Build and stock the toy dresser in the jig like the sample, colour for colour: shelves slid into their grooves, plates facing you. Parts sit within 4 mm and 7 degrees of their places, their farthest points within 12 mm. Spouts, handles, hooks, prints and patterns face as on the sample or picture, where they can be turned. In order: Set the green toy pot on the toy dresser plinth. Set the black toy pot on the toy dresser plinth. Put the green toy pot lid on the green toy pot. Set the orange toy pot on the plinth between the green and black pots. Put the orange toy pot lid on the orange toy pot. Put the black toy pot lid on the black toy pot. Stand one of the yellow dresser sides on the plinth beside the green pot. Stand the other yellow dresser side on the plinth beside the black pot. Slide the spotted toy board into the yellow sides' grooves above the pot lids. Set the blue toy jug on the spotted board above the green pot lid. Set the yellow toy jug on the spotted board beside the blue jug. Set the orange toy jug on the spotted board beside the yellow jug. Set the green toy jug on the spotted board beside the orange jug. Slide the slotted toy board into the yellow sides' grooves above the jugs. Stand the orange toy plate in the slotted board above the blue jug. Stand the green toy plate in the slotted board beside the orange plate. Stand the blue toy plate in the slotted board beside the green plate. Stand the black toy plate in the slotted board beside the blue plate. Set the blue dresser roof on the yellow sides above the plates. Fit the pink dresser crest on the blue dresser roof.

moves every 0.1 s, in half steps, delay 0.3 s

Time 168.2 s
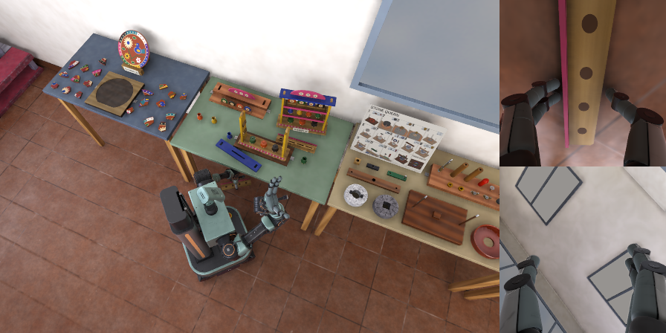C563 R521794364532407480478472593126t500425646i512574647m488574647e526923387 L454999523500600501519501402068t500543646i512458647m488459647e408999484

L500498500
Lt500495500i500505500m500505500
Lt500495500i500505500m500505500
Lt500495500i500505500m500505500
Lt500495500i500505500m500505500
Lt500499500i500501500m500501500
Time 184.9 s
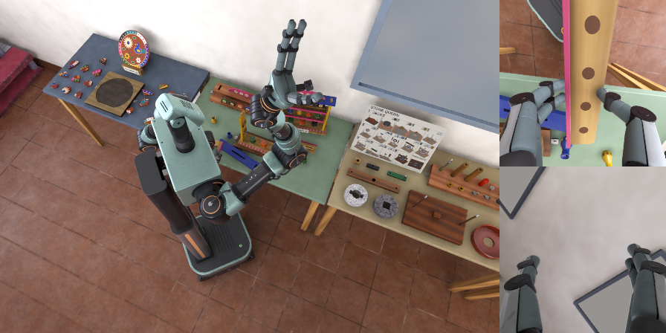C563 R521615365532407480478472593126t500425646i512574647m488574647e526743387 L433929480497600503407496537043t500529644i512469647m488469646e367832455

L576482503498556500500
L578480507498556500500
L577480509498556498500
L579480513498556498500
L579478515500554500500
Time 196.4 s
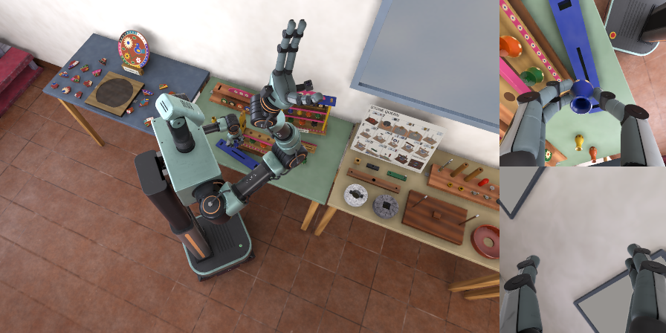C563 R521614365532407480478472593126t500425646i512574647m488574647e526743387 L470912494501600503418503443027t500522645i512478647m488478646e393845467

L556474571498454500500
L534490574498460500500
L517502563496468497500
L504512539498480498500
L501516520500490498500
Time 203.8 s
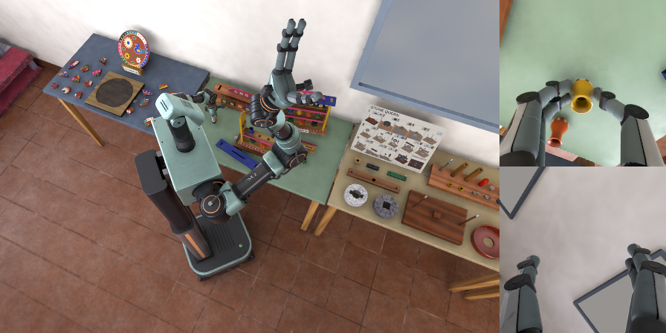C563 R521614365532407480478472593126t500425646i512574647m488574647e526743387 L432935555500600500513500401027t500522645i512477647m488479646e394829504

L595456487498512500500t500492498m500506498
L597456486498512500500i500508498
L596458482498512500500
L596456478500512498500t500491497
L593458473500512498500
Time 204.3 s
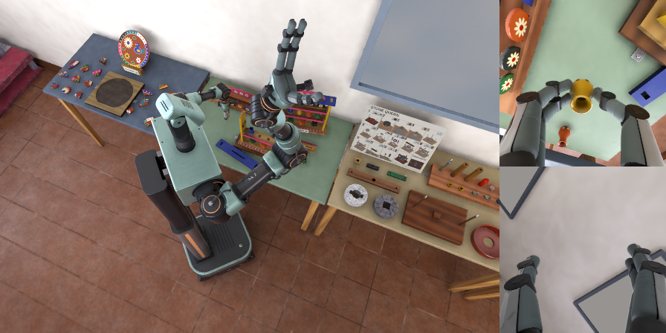C563 R522615365532407480478472593126t500425646i512574647m488574647e526743387 L455923554500600498503498400027t500523645i512477647m488479646e402831505

L592458467500514500500
L589460460500514500500
L586460450500516498500
L580460439502516498500
L569464429502518500500
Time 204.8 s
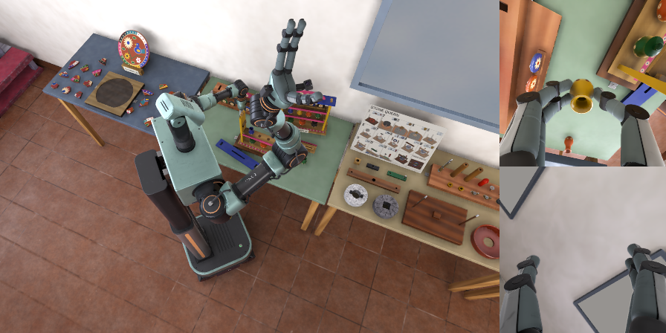C563 R521614365532407480478472593126t500425646i512574647m488574647e526743387 L480913548500600497491497400027t500523645i512477647m488479646e419834502

L556470417502520500500t500490497
L544478405502522498500i500508498m500506498
L527488401502522500500m500507498
L510500406502520500500
L498510417502518500500i500509498
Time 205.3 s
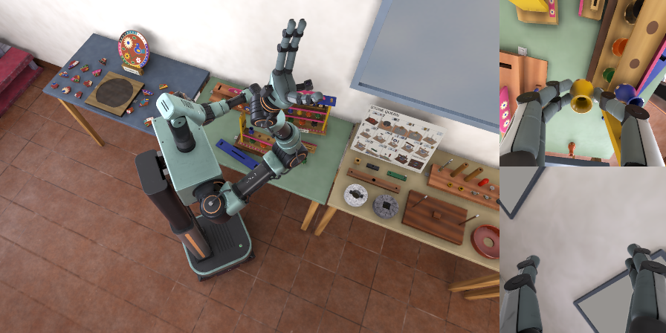C563 R521614365532407480478472593126t500425646i512574647m488574647e526743387 L499904534500600498477498403027t500523645i512477647m488479646e432839492

L494518447500512500500t500489497
L496520473500508500500
L495514489
hold
hold
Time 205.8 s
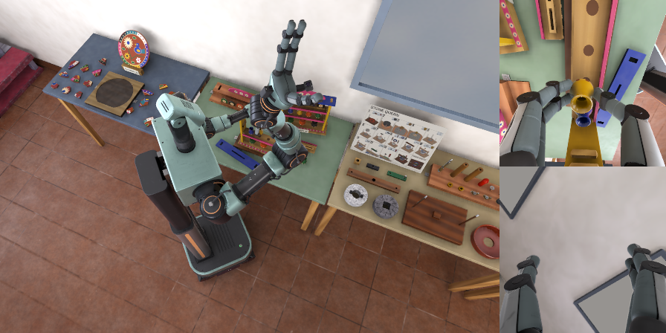C563 R521614364532407480478472593126t500425646i512574647m488574647e526743387 L504904509500600500459500409027t500522645i512477647m488479646e431845477

L498498500
L498500500
L498506500498498498500
L498514502497498495500
L496516501
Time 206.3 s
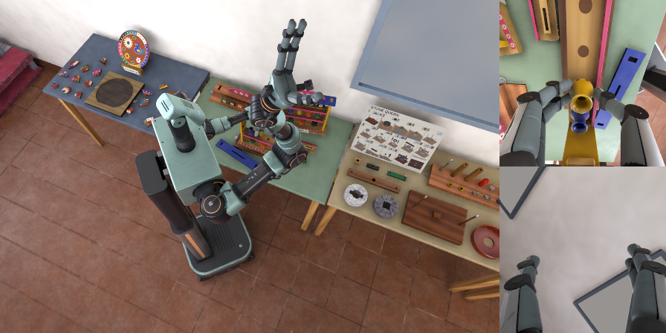C563 R522614365532407480478472593126t500425646i512574647m488574647e526743387 L504906508500600500458500409027t500522645i512477647m488479646e431845475

L496512499
L498506498
hold
hold
hold
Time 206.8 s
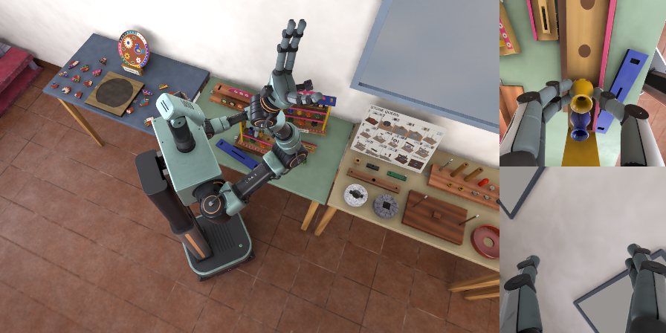C563 R521614365532407480478472593126t500425646i512574647m488574647e526743387 L503910509501600499459499409027t500522645i512477647m488479646e430845476

Lt500492498i500507498m500506499
L498500500t500497499i500502499m500502499
Lt500501500i500499500m500499500
L498498498t500502500i500498500m500498500
L498486498t500503500i500497500m500497500
L498468498t500504500i500496500m500496500
L498448498t500512500i500489500m500488500
L493438493t500514500i500487500m500486500
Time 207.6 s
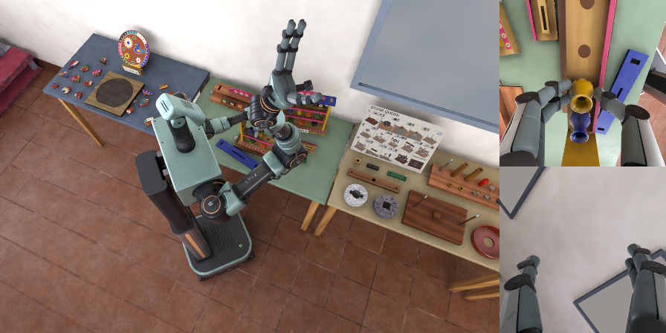C563 R521614365532407480478472593126t500425646i512574647m488574647e526743387 L503910508501600499459499409031t500524646i512475647m488477646e430845476

L474442472500500498500i500490500
L451458450
L429476435500500498500
R495498495 L413490433
L403506445498498500500
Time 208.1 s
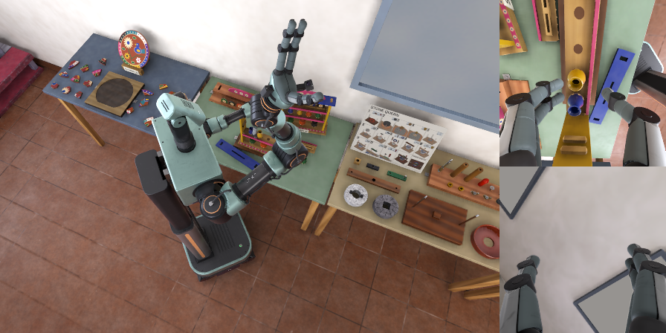C563 R522614365532407480478472593126t500425646i512574647m488574647e526743387 L501898506502600499459500409056t500537646i512464647m488464646e427846476

L400520463498496502500
L397534485499496504500
L400540506501496504500
L407542531501494504500
L410540552501494504500
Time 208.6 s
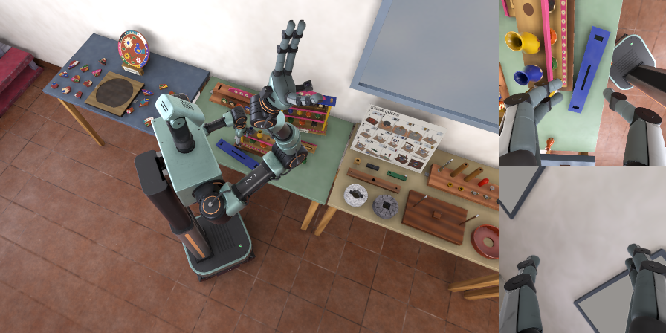C563 R521614364532407480478472593126t500425646i512574647m488574647e526743387 L476898491503600499460500408060t500540646i512462647m488462646e402847467

L420534567501494504500
L428530577501494504500
L433526583501492506500
L435522588501492506500
L436520590499494504500
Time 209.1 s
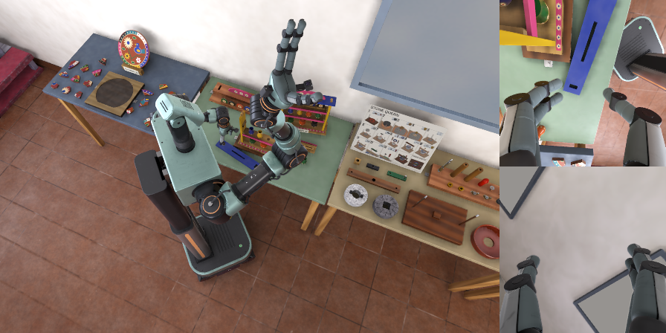C563 R521614365532407480478472593126t500425646i512574647m488574647e526743387 L454908501499600500464500407060t500540646i512462647m488462646e379834483

L437522588497494504500
L437522586497492504500
L437522586500492502500
L435522586500494500500
L431520583500494498500
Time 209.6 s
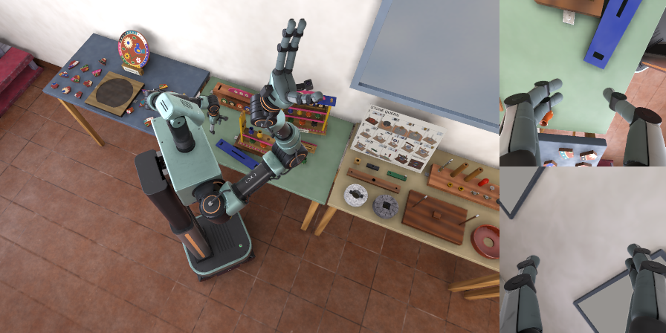C563 R521614365532407480478472594126t500425646i512574647m488574647e526743387 L435915528494600499471497404060t500540646i512462647m488462646e374818503

L429518585501494496500
L429518583501494494500
L432520577505494493500
L440524564507494493500
L458526540
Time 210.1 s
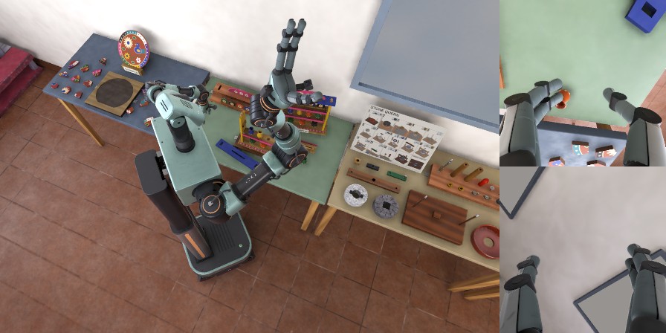C563 R521614365532407480478472593126t500425646i512574647m488574647e526743387 L419921549495600497477496403060t500540646i512462647m488462646e375812510

L479524517502498498500
L494514501
hold
hold
L496498497
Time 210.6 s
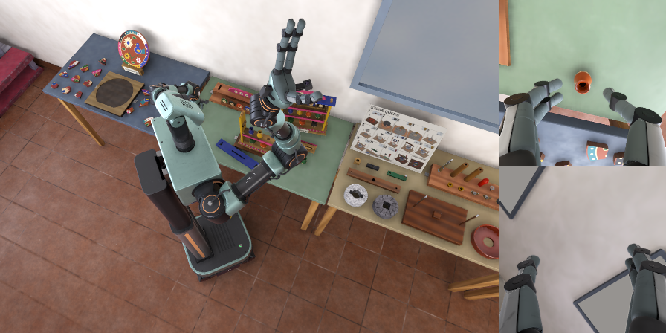C563 R521614365532407480478472593126t500425646i512574647m488574647e526743387 L406928563500600500481500402060t500540646i512462647m488462646e380816510

hold
L498500498t500496500i500504500m500504500
L500508498t500495500i500505500m500505500
L499520496t500495500i500505500
L501536496t500495500i500505500m500505500
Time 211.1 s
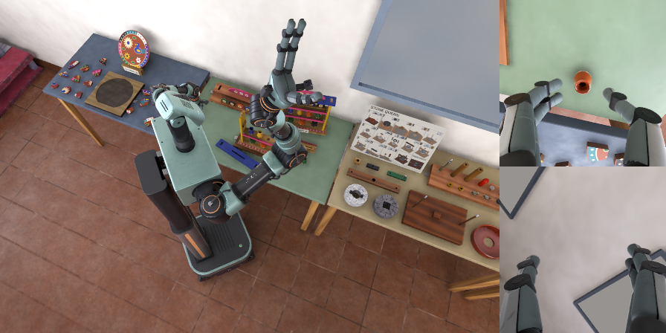C563 R521614365532407480478472593126t500425646i512574647m488574647e526743387 L406929563500600500481500402060t500540646i512462647m488462646e381817509

L501546496t500495500i500506500m500505500
L500540498t500495500i500506500m500505500
L498526498t500495500i500506500m500505500
L498510498t500495500i500506500m500505500
Lt500495500i500506500m500505500
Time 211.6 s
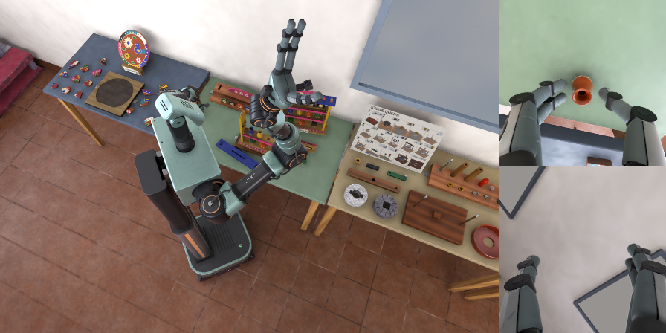C563 R521614365532407480478472593126t500425646i512574647m488574647e526743387 L406938563500600500481500402046t500532646i512469647m488469646e388824507

Lt500495500i500506500m500505500
Lt500495500i500506500m500505500
Lt500495500i500506500m500505500
Lt500500499i500501499m500505500
Lt500497499i500503499m500501500
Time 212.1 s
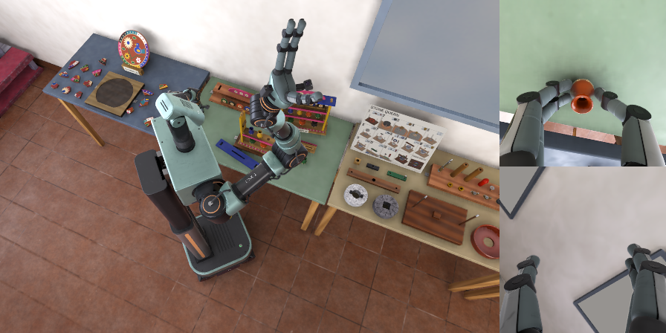C563 R521614365532407480478472593126t500425646i512574647m488574647e526743387 L406940563500600500481500402032t500526646i512477647m488475646e393827506

L500496498t500493498i500506498m500503499
L498484498t500488497i500509498m500505498
L502470498t500491497i500507498m500505498
L521460497498500500500i500508498
L545454494498502500500
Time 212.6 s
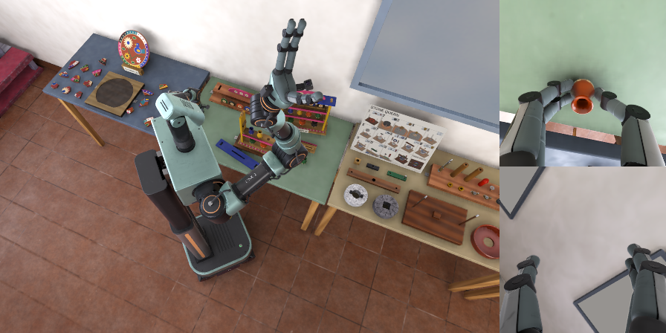C563 R521614365532407480478472593126t500425646i512574647m488574647e526743387 L406940563500600500481500402028t500524646i512479647m488478647e393827506

L572456490498502500500t500492498
L593458487496504501500
L605464485
L604468483498504502500
L602468480
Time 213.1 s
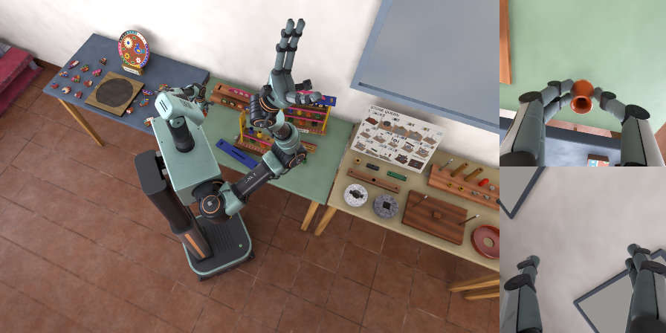C563 R521614365532407480478472593126t500425646i512574647m488574647e526743387 L418930562500600499480499402027t500523645i512479647m488478646e386822508

L600466480498504500500
L598466478
L602466476500504498500
L601468474500504498500
L599466472500504498500
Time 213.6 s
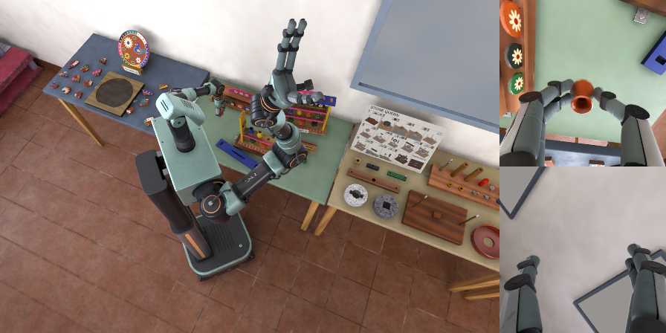C563 R521614365532407480478472593126t500425646i512574647m488574647e526743387 L445921558499600497476496403027t500523645i512479647m488478646e396826508

L597466470500504498500
L598464468
L594464463500504498500
L595464457500504498500
L588466452500504500500
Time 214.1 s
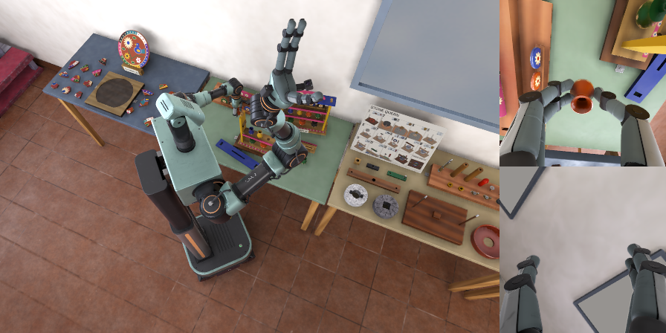C563 R521614365532407480478472593126t500425646i512574647m488574647e526743387 L470914552500600497474497404027t500523645i512479647m488478646e411832505

L586464448502506498500
L586464440502506498500
L576468434502504498500
L570472423502506498500
L561480416502508500500
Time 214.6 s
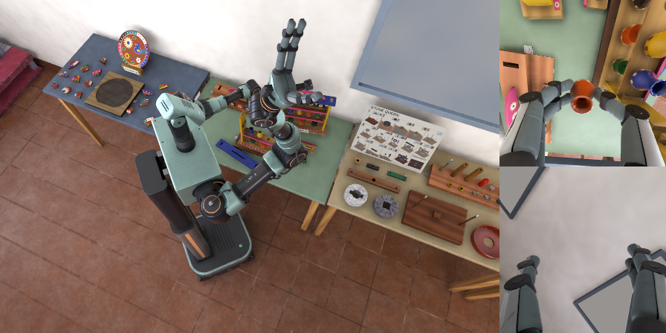C563 R521614365532407480478472593126t500425646i512574647m488574647e526743387 L498904539501600498469498405027t500523645i512479647m488478646e429836498

L550488404502508500500
L534500402504508501500
L520516402502510500500
L506528414502510502500
L500530447
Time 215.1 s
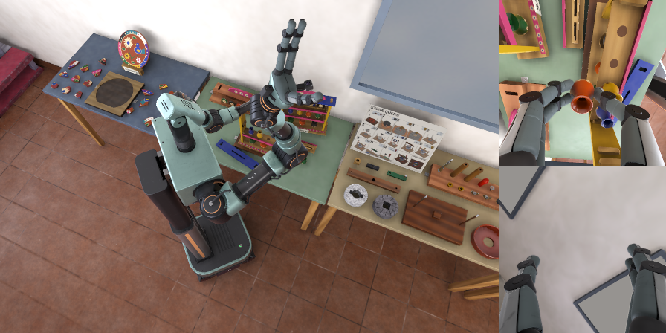C563 R521614365532407480478472593126t500425646i512574647m488574647e525743387 L515899518501600500463500407027t500523645i512479647m488478646e442839485

L498528473
L497514493
hold
L498498500
hold
